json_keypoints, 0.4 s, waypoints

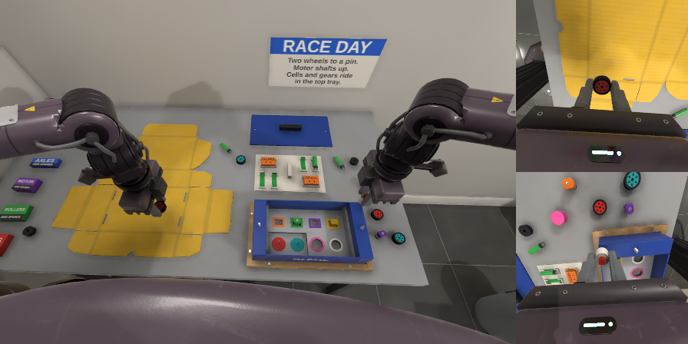R 423 -224 112, 0 -1 -100, -100 -8 0, 22. L 340 283 105, 0 1 -100, 100 9 0, 29. Base. Head 7 57. Camera 124 9 641, 54 7 -84, 12 -99 0
{"right": {"points": [422.9, -223.5, 231.9, 444.4, -222.4, 112.0, 402.6, -225.9, 111.8]}, "left": {"points": [340.4, 282.4, 225.0, 364.8, 285.1, 105.0, 315.7, 280.9, 105.0]}, "base": [0.0, 0.0, 0.000], "head": [0.121, 0.994]}

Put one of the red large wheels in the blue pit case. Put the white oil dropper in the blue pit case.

{"right": {"points": [357.7, -190.9, 231.2, 376.8, -188.8, 111.2, 338.7, -192.3, 111.2]}, "left": {"points": [327.1, 134.3, 232.2, 336.6, 135.3, 112.2, 316.7, 133.6, 112.3]}, "base": [0.0, -0.1, 0.000]}
